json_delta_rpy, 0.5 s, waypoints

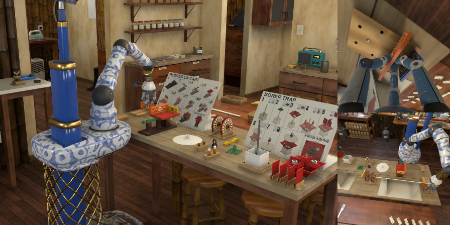R 564 211 59, -1 0 -100, 100 0 -1, 5, tips 0 -15 147, 7 5 146, -7 5 146. Base. Camera -1135 -1701 751, 67 68 -28, 71 -70 1

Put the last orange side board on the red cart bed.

{"arm": {"position": {"x": -42.7, "y": -11.5, "z": 103.0}, "rotation": {"roll": 0.1, "pitch": -0.3, "yaw": -2.4}, "grip": 0.00, "thumb": {"thumb_x": 0.0, "thumb_y": 5.5, "thumb_z": -3.0}, "index": {"index_x": -3.8, "index_y": -3.7, "index_z": -3.5}, "middle": {"middle_x": 4.9, "middle_y": -4.0, "middle_z": -3.0}}, "base": {"forward": 0.0, "left": 0.1, "turn_left": 0.0}}
